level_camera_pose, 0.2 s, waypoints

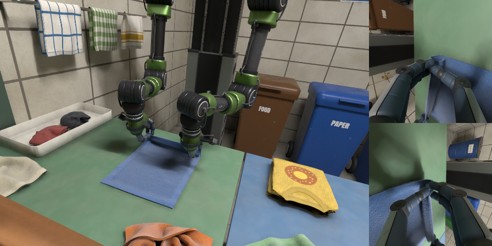R -114 421 766, 26 70 66, 25 -71 65, 0, tips 0 -9 146, 12 5 147, -12 6 148. L 83 422 685, 26 70 66, -26 71 -65, 0, tips 0 7 144, 12 0 145, -12 -7 148. Base. Camera 1273, 4 43 90, 100 -8 0
R471605441526570566525429565000t500500500i500500500m500500500 L521605421526570566474571435000t500500500i500500500m500500500 B500500500

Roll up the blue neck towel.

R469609436527567569524426562000t500512494i500490495m500489495 L519609415527567569475574438000t500493497i500503499m500511495
